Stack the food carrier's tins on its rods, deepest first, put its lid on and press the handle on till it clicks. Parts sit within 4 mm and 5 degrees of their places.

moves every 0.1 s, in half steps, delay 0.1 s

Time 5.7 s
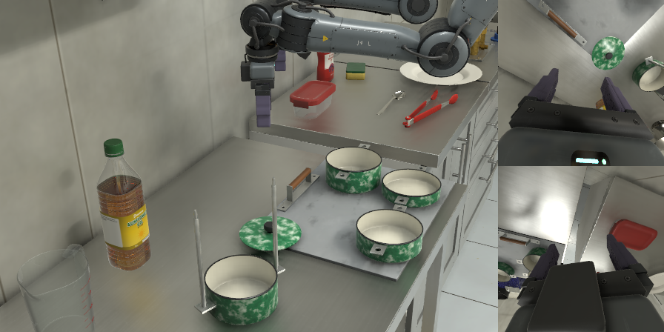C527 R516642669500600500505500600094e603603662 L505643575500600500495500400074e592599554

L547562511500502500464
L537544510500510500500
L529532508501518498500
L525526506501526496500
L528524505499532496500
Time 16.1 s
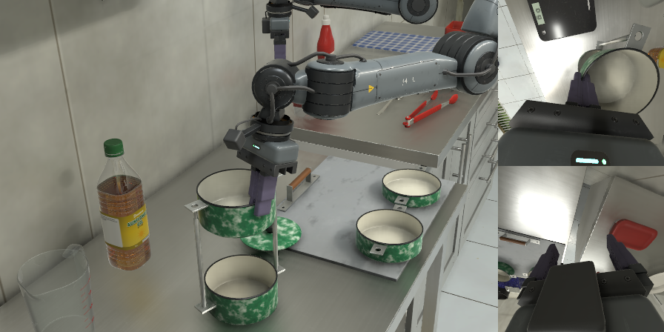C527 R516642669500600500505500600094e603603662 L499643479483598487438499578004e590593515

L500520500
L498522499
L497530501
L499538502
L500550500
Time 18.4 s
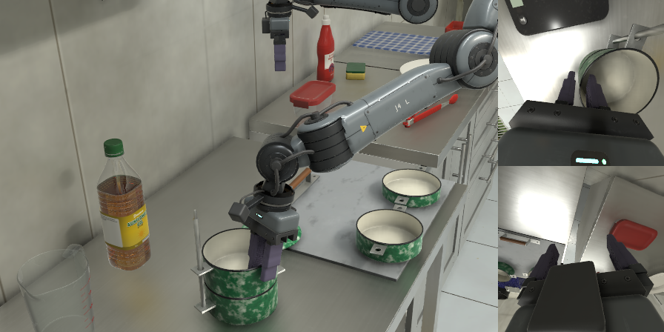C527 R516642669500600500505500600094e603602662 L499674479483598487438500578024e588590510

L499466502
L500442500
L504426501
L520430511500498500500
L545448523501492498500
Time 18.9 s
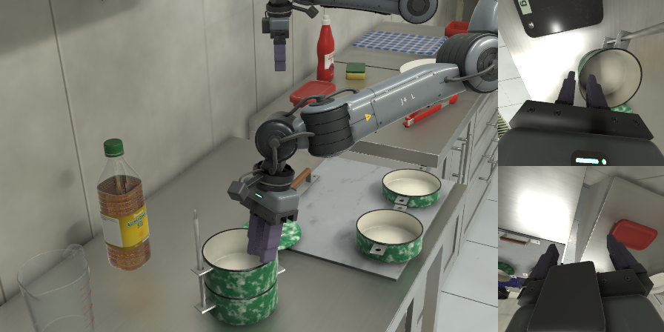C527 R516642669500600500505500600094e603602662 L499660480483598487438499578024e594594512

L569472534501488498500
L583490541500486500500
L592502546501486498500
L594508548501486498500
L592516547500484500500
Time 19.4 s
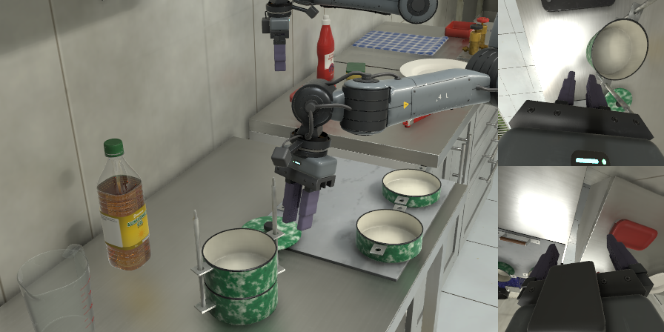C527 R516642669500600500505500600094e603602662 L518655489484598486430500572024e609604522

L590524545501484498500
L589532544501484498500
L586538546500484500500
L585542543500486500500e600496504
L583544541501486498500e594490496
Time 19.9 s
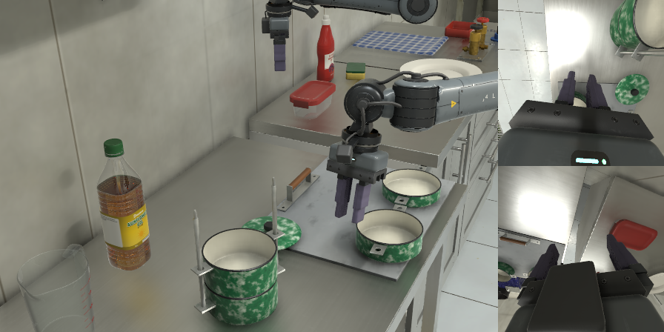C527 R516642669500600500505500600094e603602661 L542661502487598483420500560024e635608530

L582544544501486498500e587482480
L583544542500484500500
L582544540500484500500
L580542539500486500500
L568534535502490501500
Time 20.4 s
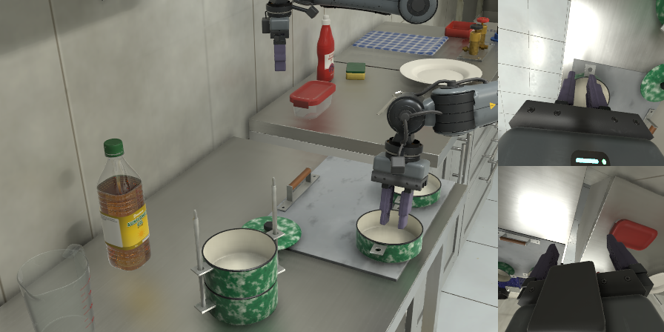C527 R516642669500600500505500600094e603603661 L567675514490598481412500547024e662600520

L552526526
L532518517500498500500
L518510510
L509506505
hold
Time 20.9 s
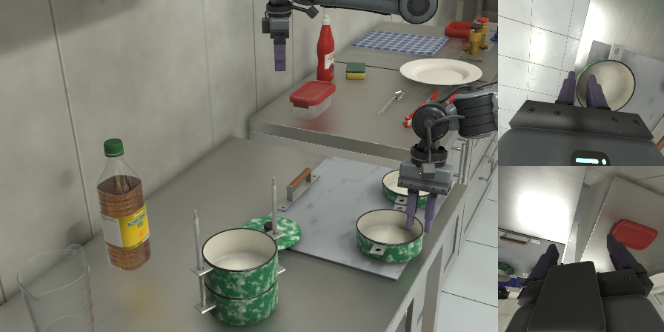C527 R516642669500600500505500600094e603603662 L578680520491598481410500543024e667596514

L500500500
hold
hold
L506508513
L511518523
L512528521
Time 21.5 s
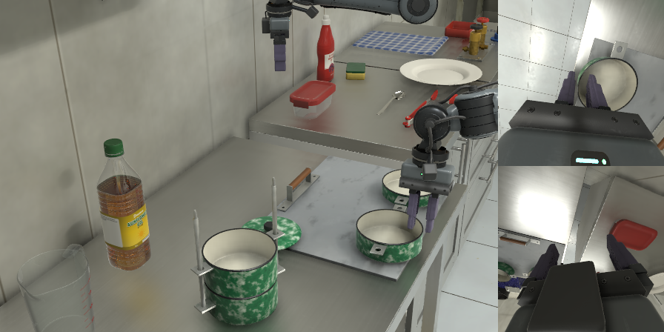C527 R516642669500600500505500600094e603603662 L579681521491598481410500543024e667596513

L507534511
L503532505
L501526503
L499520502
L500512500
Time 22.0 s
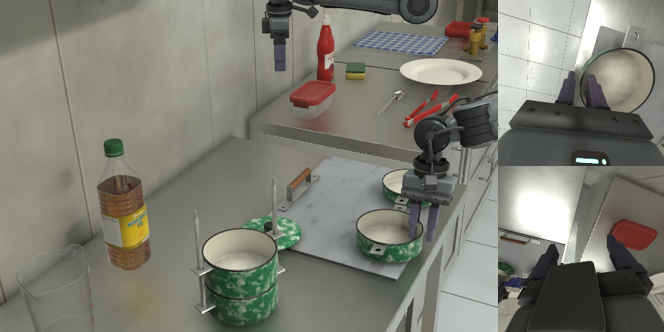C527 R516642669500600500505500600094e603603662 L581689524491598481410500543024e663596510

L500504500
hold
hold
L500500500501500498476
hold
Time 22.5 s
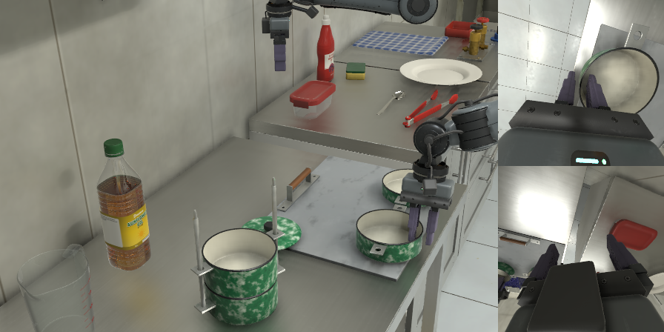C527 R516642669500600500505500600094e603603662 L580691524491598481410500543024e662596510

L500500500500500500500
hold
hold
hold
L500488500
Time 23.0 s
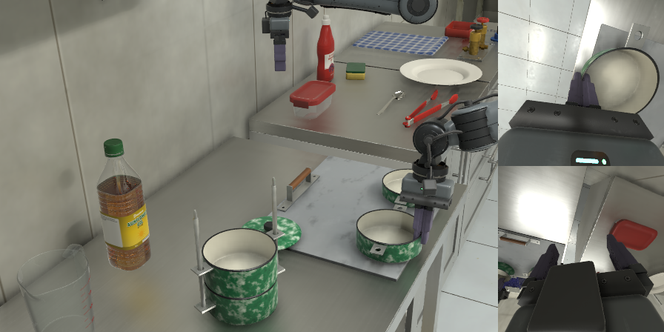C527 R516642669500600500505500600094e603603662 L580691524491598481410500543004e662596510

L500464500
L498440499e529492514
L498424499
L492418497500504500500
L477414488500508500500
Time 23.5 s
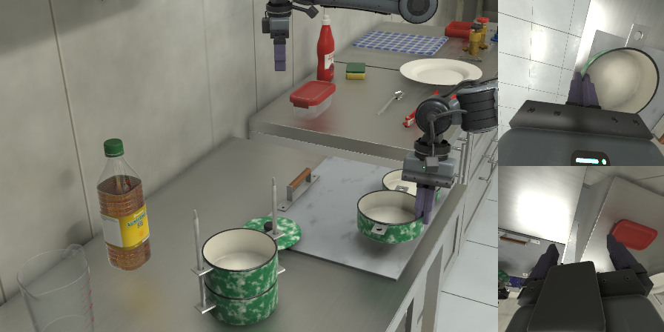C527 R516642669500600500505500600094e603602662 L580677524491598481410500544004e668595513

L460414480500510500500
L446418473499512502500
L436418466499514502500
L434420463500512500500
L434420465500512500500
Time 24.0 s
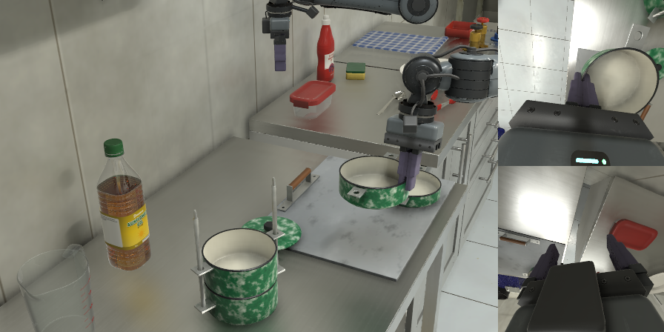C527 R516642669500600500505500600094e603602662 L566651516489598483416500555004e659605542

L432420465499514502500e404526540
L429424461499514502500e399520517
L425430458499512502500e392512502
L418442456500512500500e389504486
L412458454500512500500e394498471
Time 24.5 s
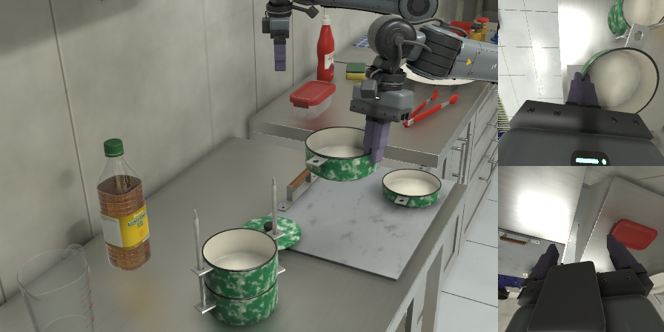C527 R516642669500600500505500600094e603603662 L546632505487598485424500565004e630609547

L407474450499512502500e401492463
L406488447499512502500
L406496447499514502500
L403498449499514502500
L405498449499512502500
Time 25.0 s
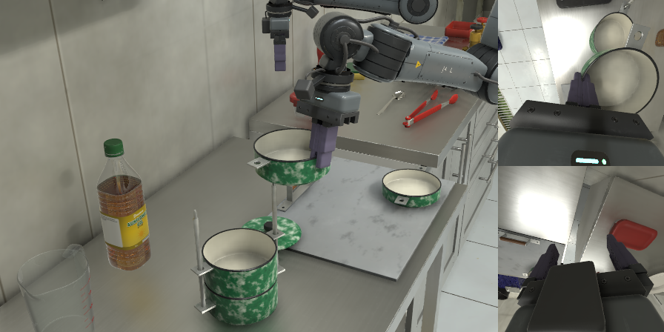C527 R516642669500600500505500600094e603603662 L523629492486598486432501573004e608606537

L405498449499512502500
L418500456499510502500
L437500466501506503500
L456500479
L475500487
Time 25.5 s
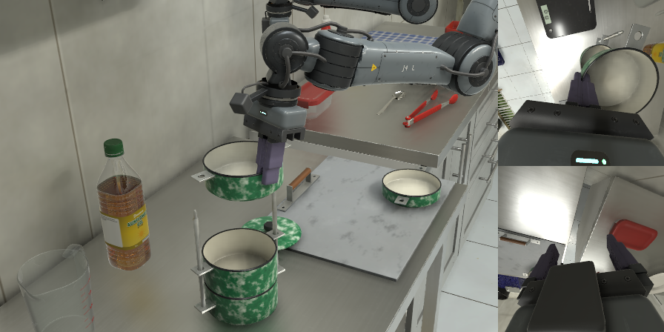C527 R516642669500600500505500600094e603603662 L501629480485598487438501579004e590596523

L489500494
L496500499
hold
hold
L499520502
L499544502
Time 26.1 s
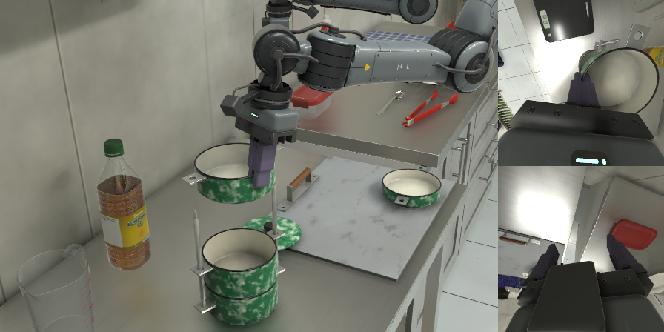C527 R516642669500600500505500600094e603603662 L499629479484598487438500579004e587594520

L501556503499500502500
L500554500
L500542500501498503500
L498528499
L500522500
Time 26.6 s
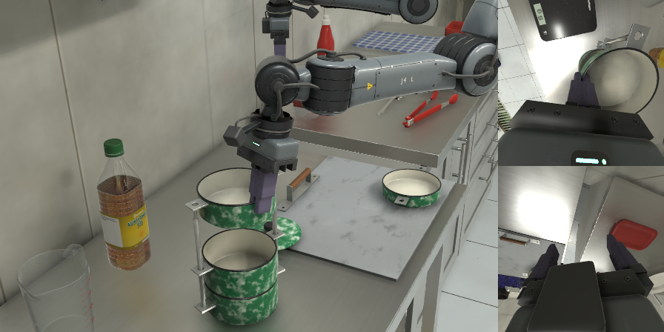C527 R516642669500600500505500600094e603603662 L499643479483598487437500578004e591595518

L500522500
L500522500
L500526500
L500540500
L500552500
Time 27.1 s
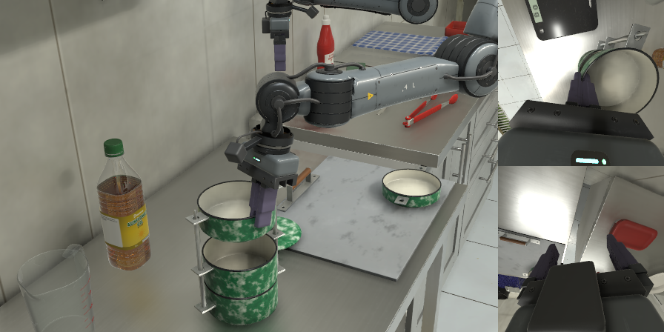C527 R516642669500600500505500600094e603603662 L499649479484598487437500578004e592595517

L500552500
L497544501
L498528499
L500514500e498502506
hold
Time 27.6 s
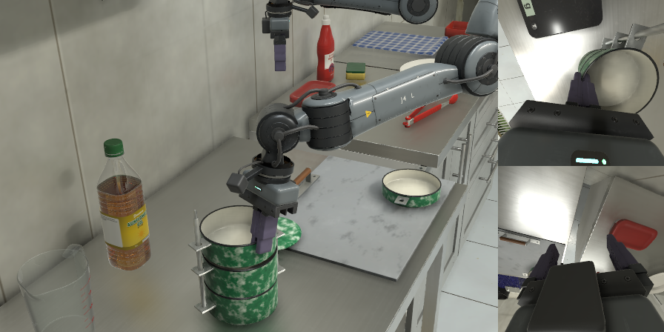C527 R516642669500600500505500600094e603603662 L499662479484598487437500578004e592594514

L499502502
hold
hold
L500500500500500500520
hold
hold
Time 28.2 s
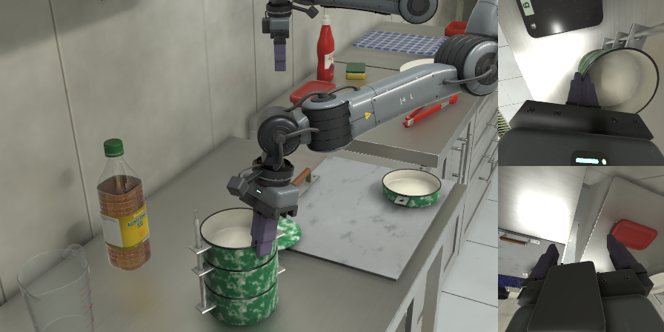C527 R516642669500600500505500600094e603603662 L499663479484598487437500578004e592594515

hold
hold
hold
L500496500
L500476500
L501452503
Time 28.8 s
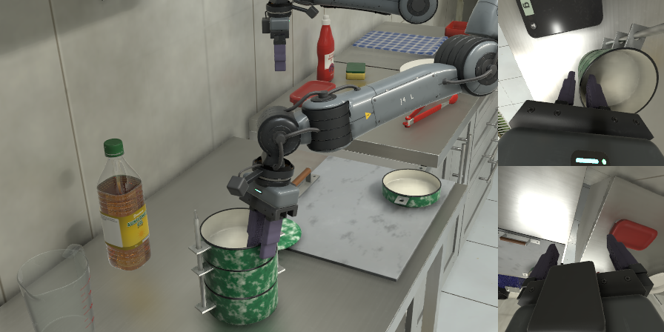C527 R516642669500600500505500600094e603603662 L499662479483598487437500578024e592594515

L508436509
L518434516
L540454537500496500500
L562476554501492498500
L575494567501492498500
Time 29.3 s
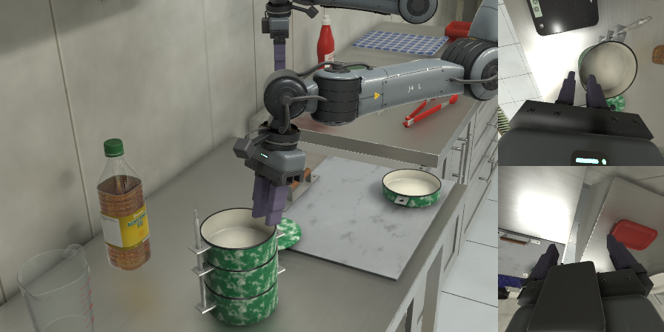C527 R516642668500600500505500600094e603603662 L503647483483598486437499577024e597599521

L577500568500490500500
L578506568501490498500
L578512570501490498500
L575518571501490498500
L576524570501490498500
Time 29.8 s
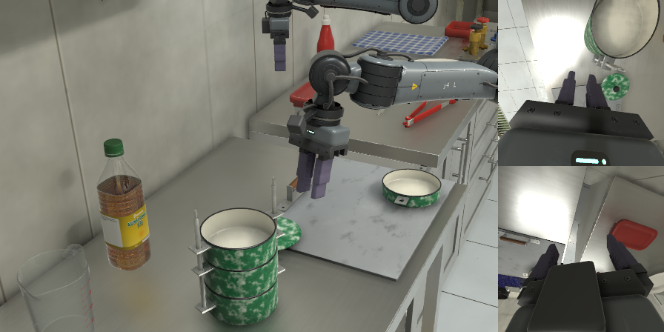C527 R516642669500600500505500600094e603603662 L524647502485598485430500571024e617608533

L575528567500492500500
L573534565500492500500
L573536565503490499500
L571538564503490499500
L571538566500492500500
